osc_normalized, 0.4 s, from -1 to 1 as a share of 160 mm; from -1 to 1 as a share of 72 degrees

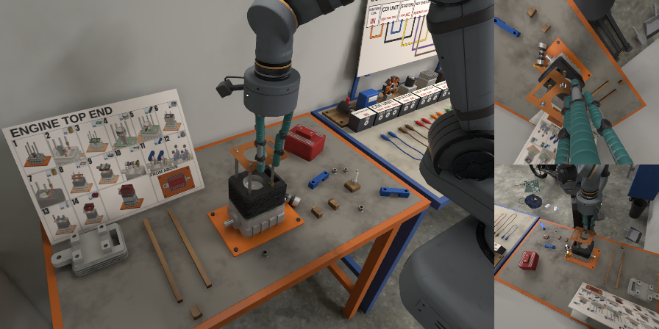R 471 232 246, 0 0 -100, -100 0 0, 29. Base. Camera 34 542 684, 65 -39 -65, -50 -87 2

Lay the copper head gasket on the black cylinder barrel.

[0.000, 0.001, -0.101, 0.000, 0.000, 0.000, 1.00, 0.000, 0.000, 0.000]
